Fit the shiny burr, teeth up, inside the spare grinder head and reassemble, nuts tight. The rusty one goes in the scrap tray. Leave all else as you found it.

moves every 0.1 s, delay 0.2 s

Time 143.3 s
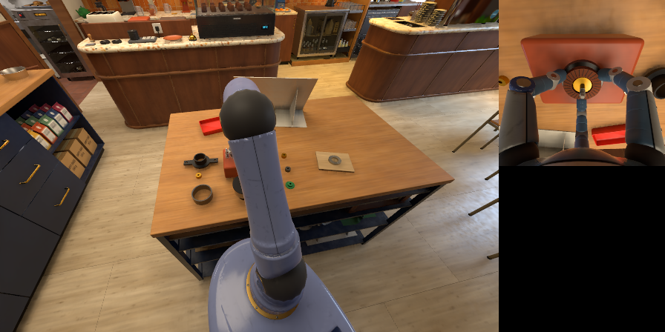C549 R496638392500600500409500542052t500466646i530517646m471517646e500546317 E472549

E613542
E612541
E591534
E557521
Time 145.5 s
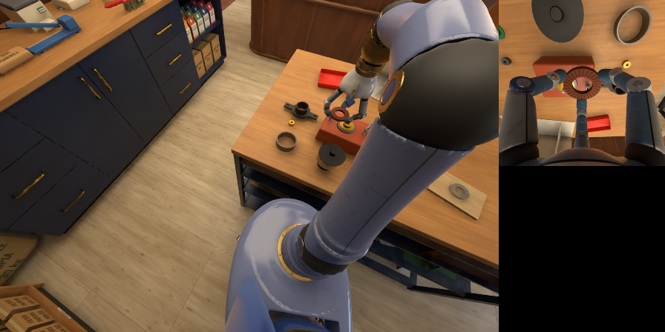C562 R566612354501600501452499587052t500466646i530518646m471517646e541530276 E508562

R474504488
R491502496
hold
R500500500499500501500
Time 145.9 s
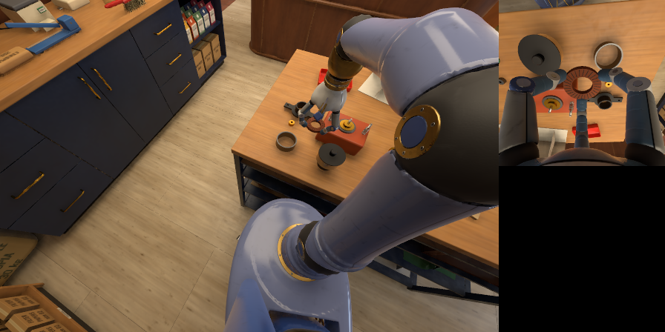C562 R551614347501600501452500587052t500466646i530518646m471517646e540529269 E508562

hold
hold
hold
B500505500
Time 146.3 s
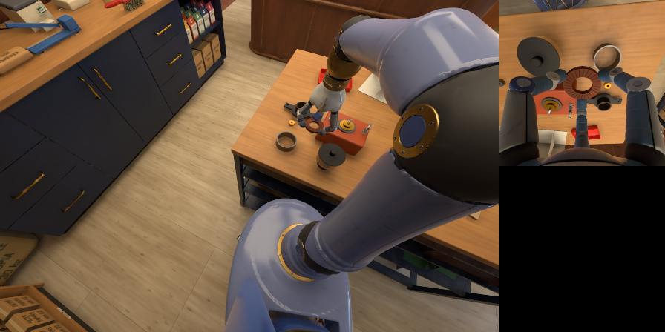C562 R551614347500600500452500587052t500466646i530518646m471517646e540529269 E508562

B501513500
B502522499
Ri480488492m521491492 B502530499
B502537499
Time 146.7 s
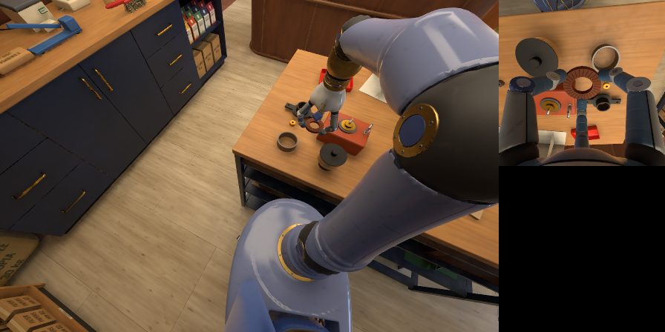C562 R551614347500600500452500587052t500466646i530518646m471517646e540529270 E508562

B503543499
B503548499
B503552499
B503553499
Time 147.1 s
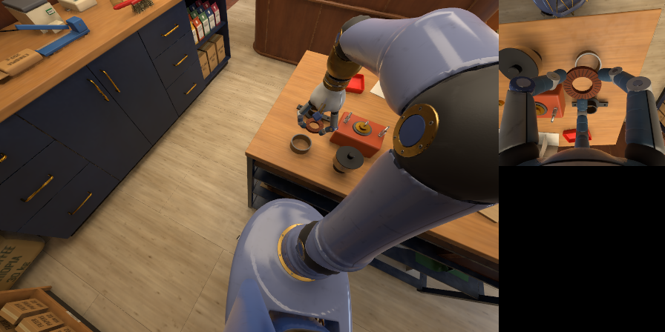C562 R551614347500600500452500587052t500466646i530517646m471518646e540529270 E508562

B504552499
Ri479490492m519489492 B504550499
B503547499
B502541499
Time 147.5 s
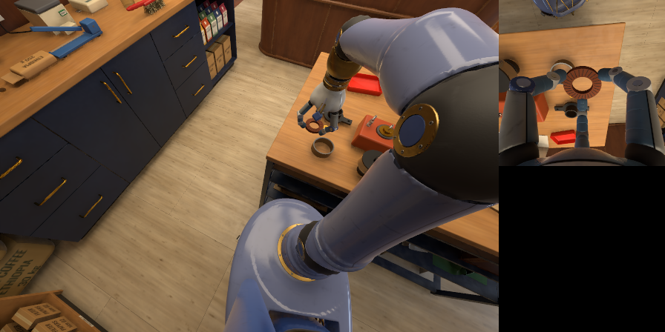C562 R551614347500600500451500587052t500466646i530517646m471518646e540529270 E508562

B502533500
B502525500
B501517499
B501508499
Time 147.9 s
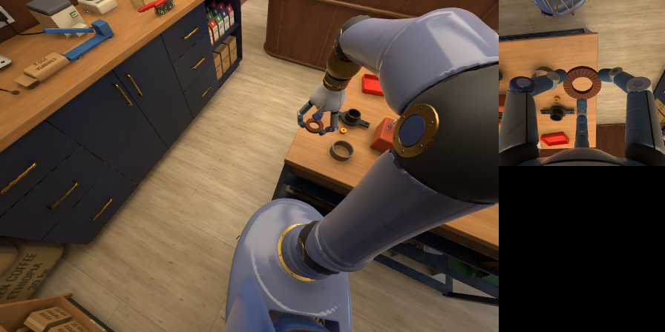C562 R551614347500600500451500587052t500466646i530518646m471517646e540529270 E508562

B500506499
B500511496
B500520492
B501528488
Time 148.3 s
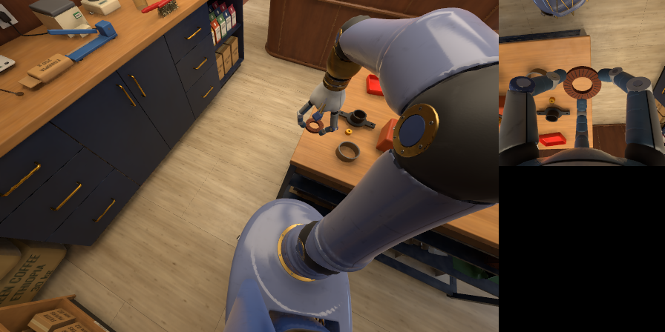C562 R551614346500600500452500587052t500466646i530518646m471517646e539529270 E508562

B501535485
B501541483
B501547481
B502550480
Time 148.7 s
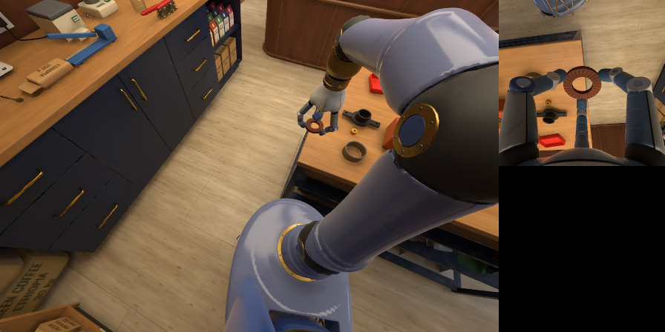C562 R551614347500600500452500587052t500466646i530518646m471517646e540529269 E508562

B502550479
B502550479
B501549480
B501545482
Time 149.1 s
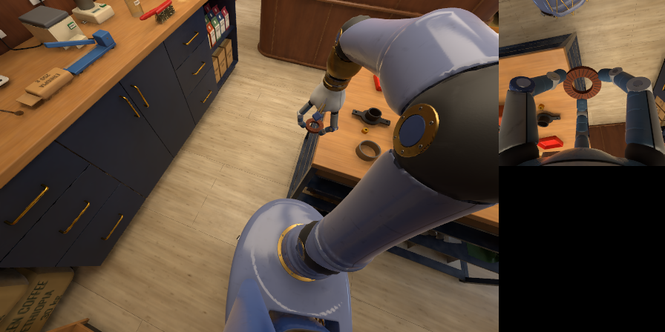C562 R551614346500600500452500587052t500466646i530518646m471517646e538529270 E508562

B501539484
B501533487
B501525490
B500517493
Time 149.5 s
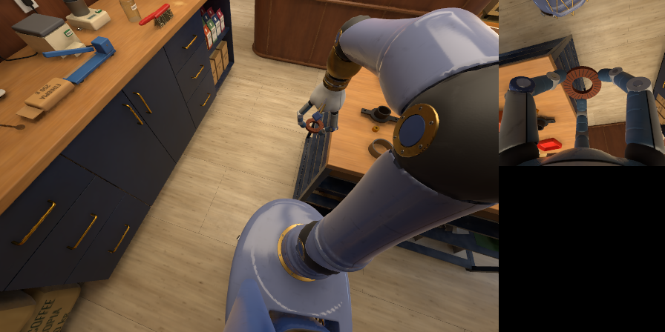C562 R551614347500600500452500587052t500466646i530518646m471517646e540529269 E508562

B500508497
B501506494
Rm520491492 B503512482
B506522468
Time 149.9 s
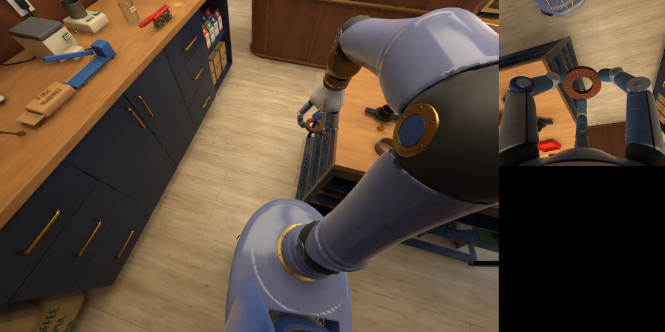C562 R551614347500600500451500587052t500466646i530518646m471517646e541529270 E508562

B509531455
B511539443
B513545435
B515550429
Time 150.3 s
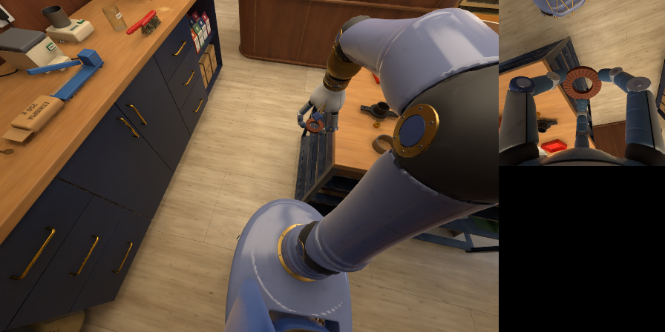C562 R551614347500600500452500587052t500466646i530518646m471517646e540529270 E508562

B516552425
B516552424
B515550427
B514547433
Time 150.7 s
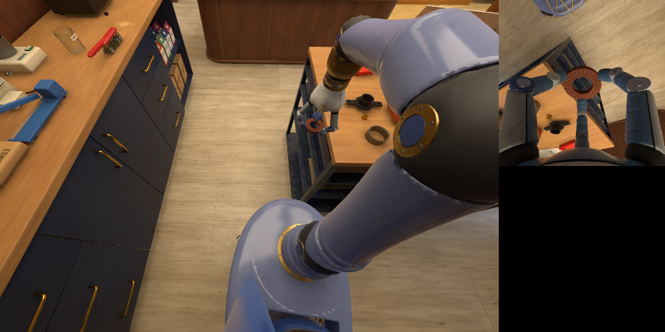C562 R551614347500600500452500587052t500466646i530518646m471517646e540529269 E508562

B513543440
B510534452
B507526463
B504516477
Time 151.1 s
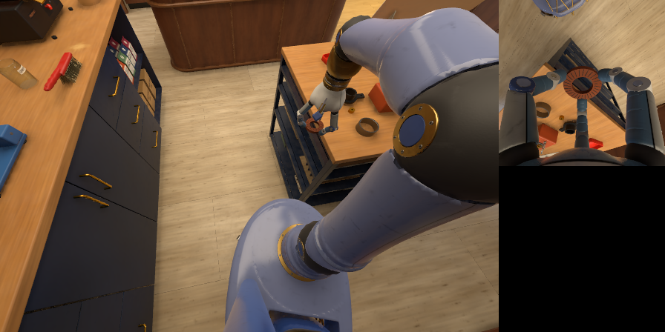C562 R551614346500600500451500587052t500466646i530518646m471517646e541529269 E508562

B502508489
B503509490
B507518480
B513529467
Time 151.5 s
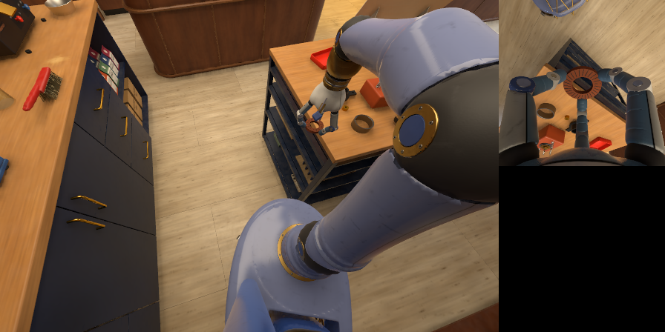C562 R551614347500600500451500587052t500466646i530518646m471517646e540529269 E508562

B518539456
B523547445
B526554438
B527557435
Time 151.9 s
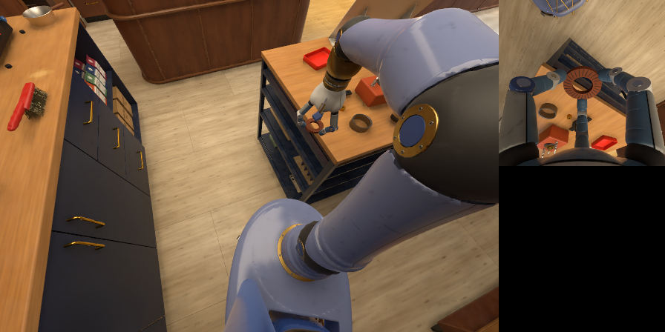C562 R551614347500600500452500587052t500466646i530518646m471517646e538529271 E508562

B527557434
B527554437
B524549443
B519541453
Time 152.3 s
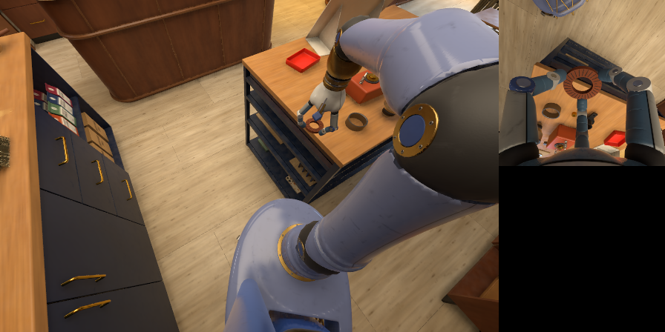C562 R551614347500600500452500587052t500466646i530518646m471517646e538529271 E508562

B514531464
B509520477
B504510490
B505508493
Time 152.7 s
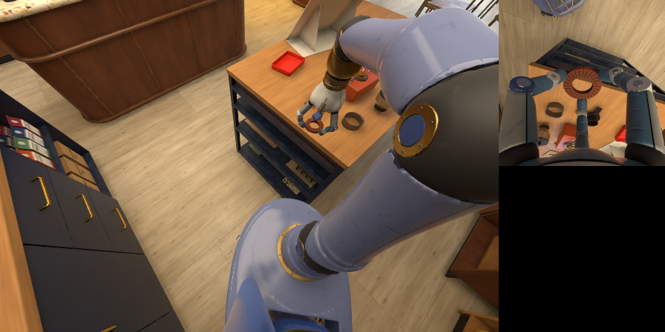C562 R551614347500600500451500587052t500466646i530518646m471517646e541529269 E508562

B512515486
B520526476
B527535467
B533541461
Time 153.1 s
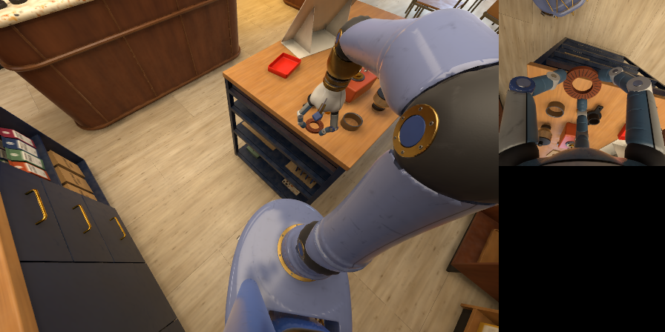C562 R551614347500600500452500587052t500466646i530518646m471517646e540529270 E508562

Rm520489492 B538546455
B540548453
B540548453
B538546455
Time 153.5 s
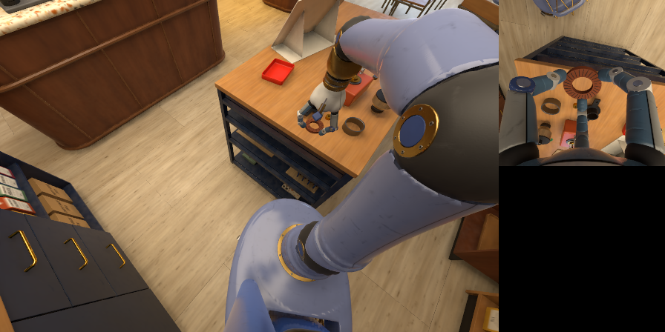C562 R551614347500600500452500587052t500466646i530518646m471517646e540529269 E508562

B534542460
B528534467
B521527475
B513517485
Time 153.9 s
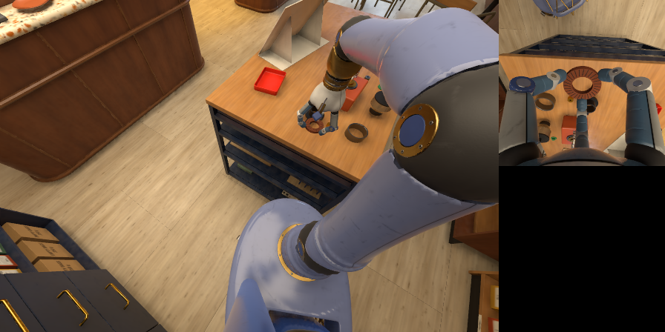C562 R551614346500600500451500587052t500466646i530518646m471517646e541529269 E508562

B506508494
B506508498
B512516500
B520528500
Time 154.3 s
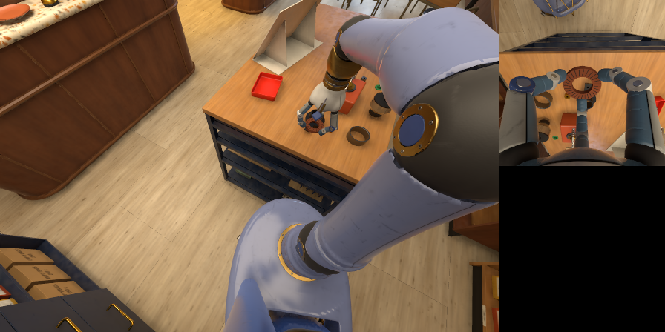C562 R551614347500600500451500587052t500466646i530518646m471517646e540529270 E508562

B527537499
B532544499
B535547499
B537551498
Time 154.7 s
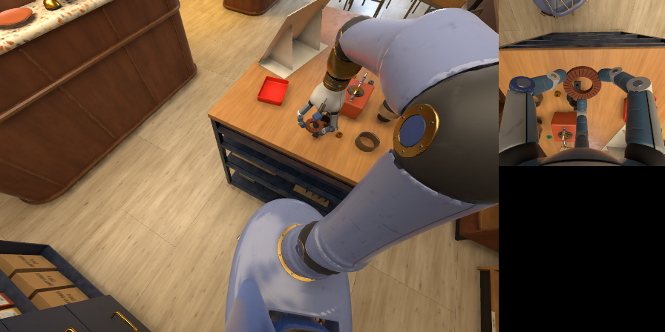C562 R551614347500600500452500587052t500466646i530518646m471517646e540529270 E508562

B537550498
B536549498
B531542499
B526535499
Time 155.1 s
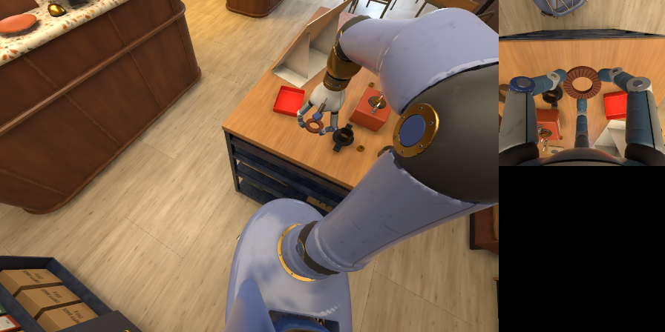C562 R551614346500600500451500587052t500466646i530518646m471517646e539529271 E508562

B518525499
B511515499
hold
hold
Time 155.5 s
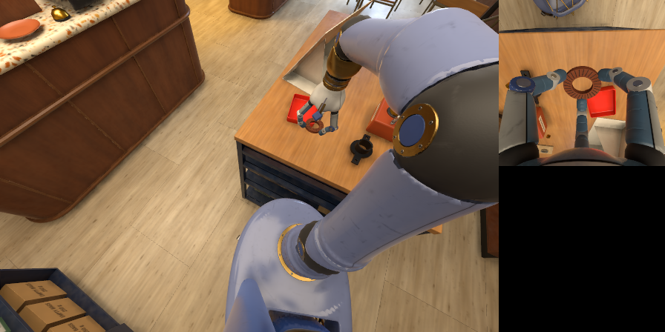C562 R551614346500600500452500587052t500466646i530518646m471517646e540529269 E508562

hold
hold
hold
hold
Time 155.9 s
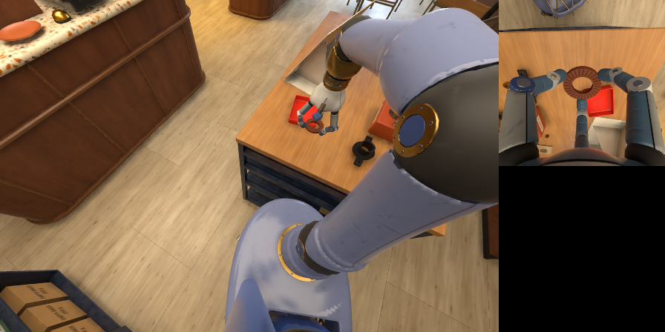C562 R551614346500600500452500587052t500466646i530518646m471517646e540529269 E508562

R502505509500502500500
R505512520500504500500
R508521535500507500500
R511527546501509500500
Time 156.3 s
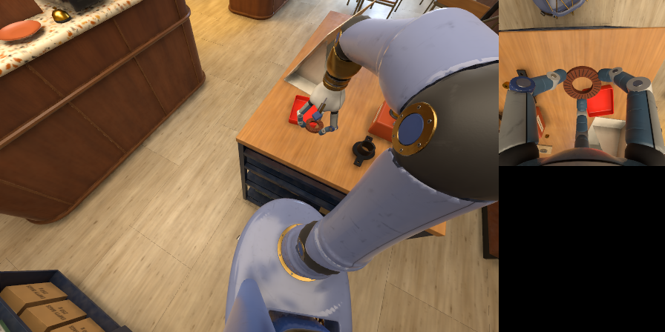C562 R551615348500600500452500588052t500466646i530518646m471517646e540529271 E508562

R513533553501510500500
R514535556501510500500
R514536558501511500500
R514534556501510500500
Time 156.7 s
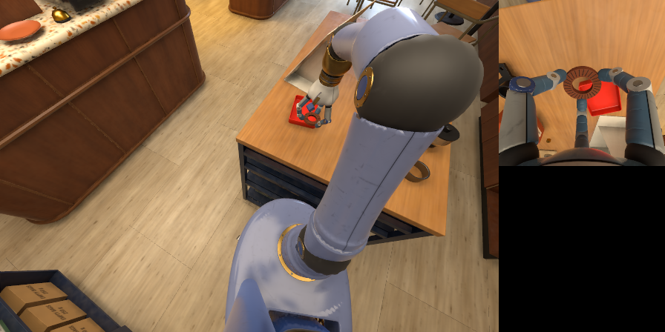C562 R556626366500600499463501593052t500466646i530518646m471517646e539535292 E508562

R512528545501508500500
R508520533502505500500
R504510518
R502503506502501500500
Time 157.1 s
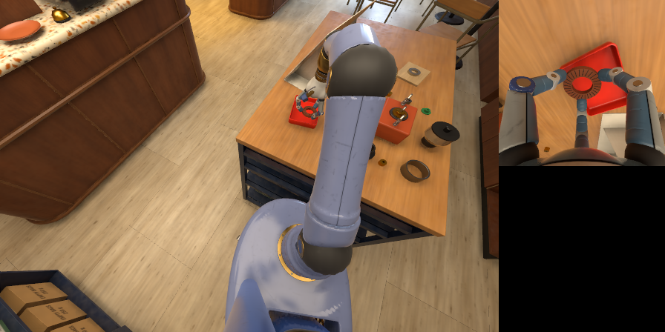C562 R561641390500600498477502597052t500466646i530518646m471517646e542554317 E508562

Rm520491492
hold
hold
hold
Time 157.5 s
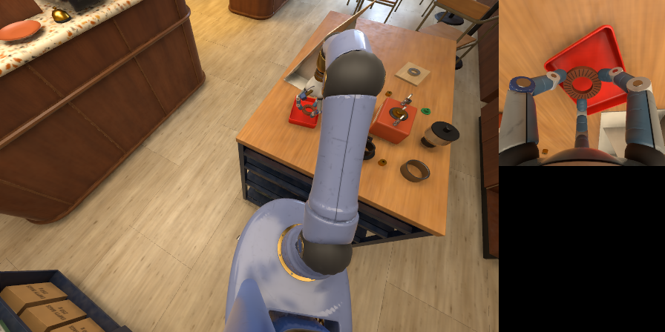C562 R562643393500600500479500598052t500466646i530518646m471517646e542554319 E508562

R499499500
hold
R499499500
hold
R500499500
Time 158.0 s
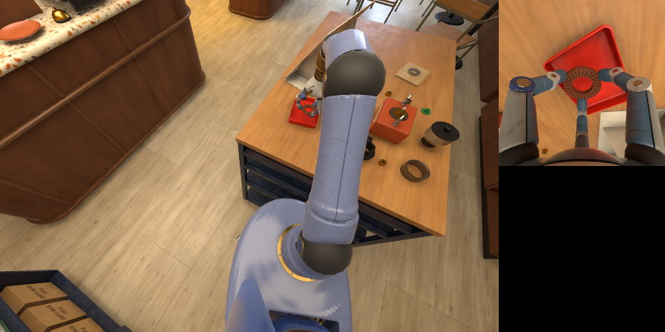C562 R562642393500600500479500598052t500466646i530518646m471517646e542554318 E508562

hold
R500504500
R500511500500501500500
R500517499
R500519499500501499500
R500516500
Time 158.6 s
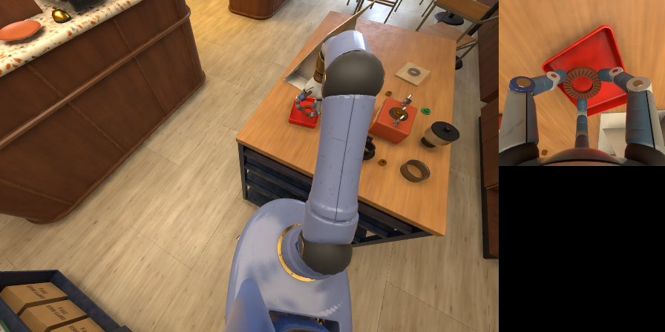C562 R562645393500600500479500598052t500466646i530518646m471517646e542555319 E508562

R500513500500500500500
R500508499
hold
hold
